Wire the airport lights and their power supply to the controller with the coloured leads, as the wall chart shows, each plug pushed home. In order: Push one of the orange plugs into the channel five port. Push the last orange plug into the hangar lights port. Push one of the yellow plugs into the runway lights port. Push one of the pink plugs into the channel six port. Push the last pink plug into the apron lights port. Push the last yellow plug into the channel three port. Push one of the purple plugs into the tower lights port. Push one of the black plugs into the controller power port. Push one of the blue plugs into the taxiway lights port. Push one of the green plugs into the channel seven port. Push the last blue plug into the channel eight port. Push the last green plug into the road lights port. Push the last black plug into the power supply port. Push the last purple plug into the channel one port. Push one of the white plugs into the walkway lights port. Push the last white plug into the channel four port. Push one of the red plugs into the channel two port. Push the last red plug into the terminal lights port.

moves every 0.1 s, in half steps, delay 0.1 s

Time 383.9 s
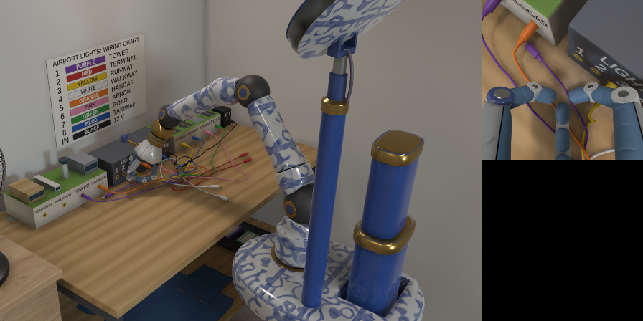C527 R423729656452587493537528589013t500483632i515509633m493504630e514638622

Rm511494488
Rm510494487
Rm509494487
Rm508495486
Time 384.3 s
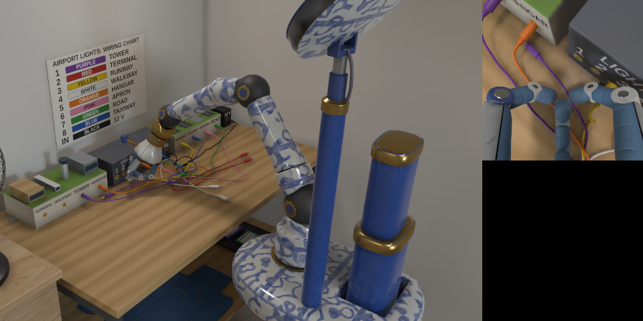C527 R423729656452587493537528589011t500483632i515509633m506497615e514638622

Rm507496488
Rm507496489
Rm506496490
Rm505497493
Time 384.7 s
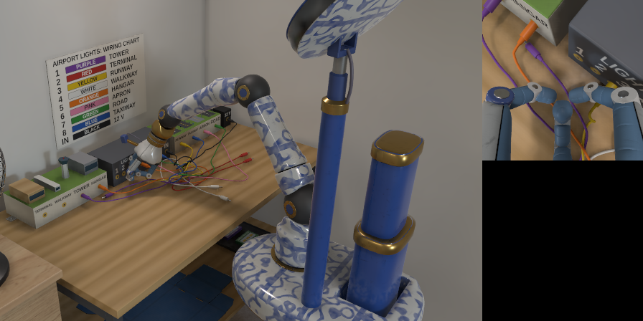C527 R423729656452587493537528589018t500483632i515509633m514492601e514638622

R499500501m502499497
R494510500m502500498
R492520500m501500499
R490526499
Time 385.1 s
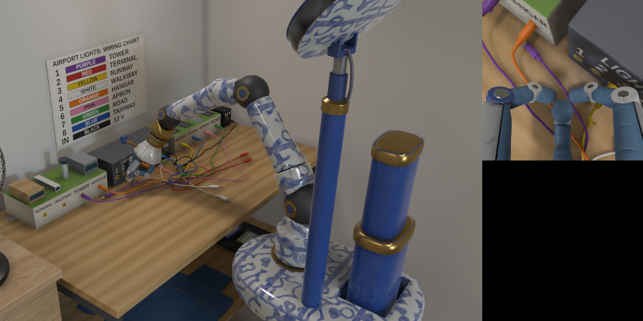C527 R422730656452587493537528589021t500483632i515509633m517490596e514638622

R493526499
R496524499
R499520499
R500512500
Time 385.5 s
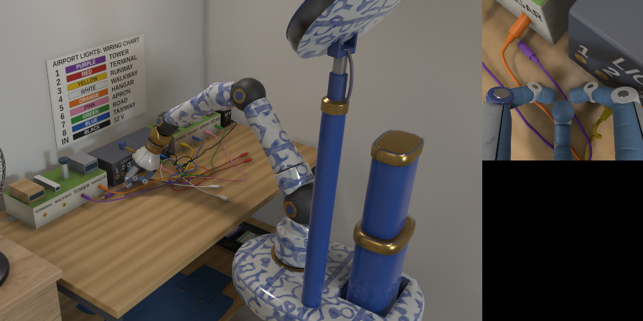C527 R421736656452587493537528589021t500483632i515509633m518490595e512641624

hold
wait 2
R500500500
R500502500
R500504500
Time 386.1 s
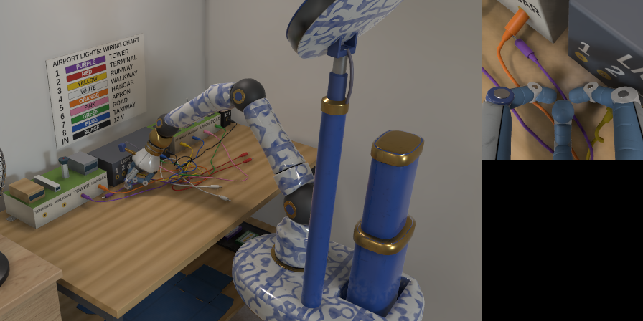C527 R421737656452587493537528589021t500483632i515509633m518490595e511641624

R500504500
R500504500
hold
R500502500
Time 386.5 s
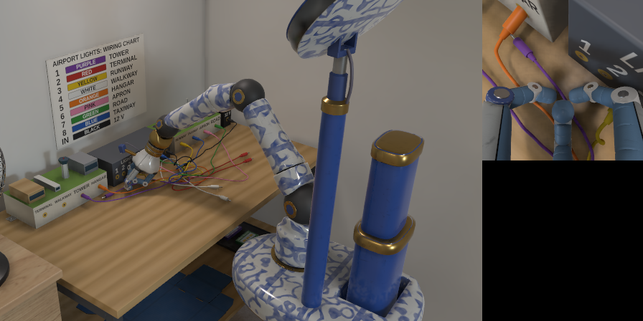C527 R421738656452587493537528589021t500483632i515509633m518490595e511642625

R500504500
hold
R500498500
R500498500
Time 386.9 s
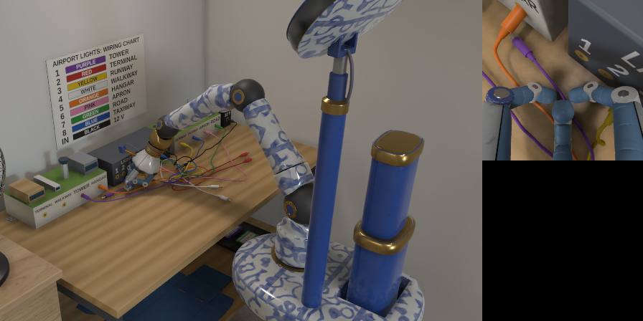C527 R421738656452587493537528589021t500483632i515508632m518490595e511642625

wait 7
Rt500502502i498499501
hold
Rt500505499
Rt500506498i496498499
R501500499t500506497i496498498
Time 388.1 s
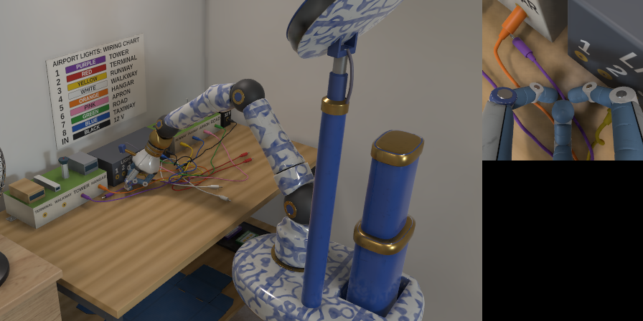C527 R421738656452587493537528589019t500485634i514508633m518490595e511642625

Rt500506498
Rt500505498
Rt500505498
Rt500505497
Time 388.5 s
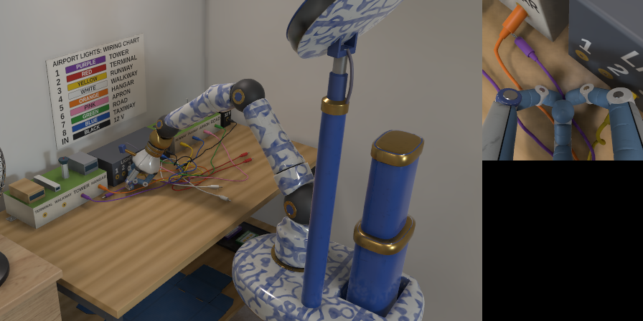C527 R421738656452587493537528589012t500492631i511507632m518490595e511642625

Rt500505497
Rt500505498
Rt500505498
R500496500500498500500t500505497i499498499
